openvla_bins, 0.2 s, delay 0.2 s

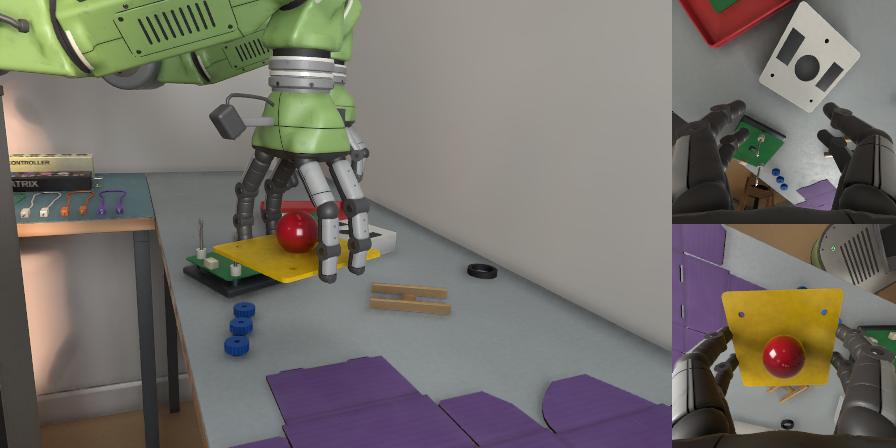R -38 22 519, -4 97 25, -69 -21 69, 110, tips 19 -63 147, 18 63 147, -18 63 147, -18 -63 147. L -23 -65 824, -6 98 21, 97 10 -22, 86, tips 18 51 147, 18 -51 147, -18 -51 147, -18 50 147. Base. Camera 270, 4 -96 -26

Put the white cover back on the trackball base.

119 120 158 128 128 128 194 128 128 128 128 128 128 128 128 128 128 128 128 139 133 148 128 164 137 255 128 132 128 128 125 128 128 125 128 128 132 128 128 128 128
